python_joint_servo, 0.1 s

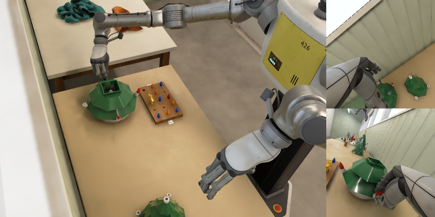R joints 34 51 -9 48 107 -83 -73, 639 -499 86, 2 39 -92, 56 76 33, 7, tips 16 35 134, 26 59 136, 7 60 135, -11 46 63. L joints 76 87 -52 113 -98 77 -133, 563 299 442, 0 0 -100, -100 0 0, 104, tips 9 10 133, 25 -112 135, 6 -113 135, -11 -113 131. Torso joints 801. Base. Camera 875 543 1059, -31 -59 -75, -91 41 6
right.servo_j([0.594, 0.896, -0.160, 0.834, 1.872, -1.445, -1.276])
right.gripper.move(0.007)
right.move_thumb(0.016, 0.035, 0.134)
right.move_index(0.026, 0.059, 0.136)
right.move_middle(0.007, 0.060, 0.135)
right.move_ring(-0.011, 0.046, 0.063)
left.servo_j([1.335, 1.512, -0.904, 1.965, -1.718, 1.351, -2.322])
left.gripper.move(0.104)
left.move_thumb(0.009, 0.010, 0.133)
left.move_index(0.025, -0.112, 0.135)
left.move_middle(0.006, -0.113, 0.135)
left.move_ring(-0.011, -0.113, 0.131)
torso.move(0.801)
base.move(0.000, 0.000, 0.000)

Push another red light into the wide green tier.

right.gripper.move(0.010)
right.move_thumb(0.016, 0.035, 0.135)
right.move_index(0.026, 0.060, 0.136)
right.move_middle(0.007, 0.061, 0.135)
